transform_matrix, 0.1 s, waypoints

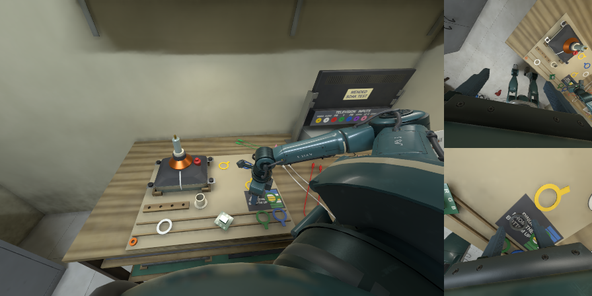R 312 -361 54, 1 -1 -100, 51 -86 2, 53. L 500 182 564, 0 0 -100, 0 -100 0, 110. Base. Head -34 39. Camera 100 -49 583, 64 -44 -62, -57 -82 0
right matrix: 0.861 0.508 0.013 0.312 0.508 -0.861 -0.013 -0.361 0.005 0.017 -1.000 0.054; gripper: 0.053
left matrix: 1.000 0.001 0.001 0.500 0.001 -1.000 -0.001 0.182 0.001 0.001 -1.000 0.564; gripper: 0.110
base: 0.000 0.000 0.000
head: -0.602 0.674

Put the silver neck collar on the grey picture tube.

right matrix: 0.861 0.508 0.013 0.313 0.508 -0.861 -0.013 -0.362 0.004 0.018 -1.000 0.035
left matrix: 1.000 0.001 0.001 0.500 0.001 -1.000 -0.001 0.181 0.001 0.001 -1.000 0.564
head: -0.587 0.674
